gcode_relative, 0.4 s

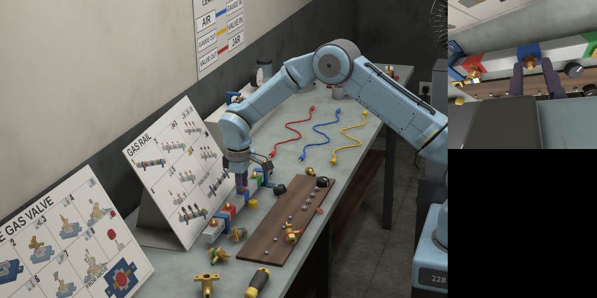R -6 -605 67, 0 0 -100, -100 -1 0, 29. Base. Camera 1588 69 925, -84 -38 -39, -39 92 -5

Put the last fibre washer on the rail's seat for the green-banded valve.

G91 G1 X-5.1 Y55.0 Z23.3 A-0.6 B-0.5 C0.0 S32.9
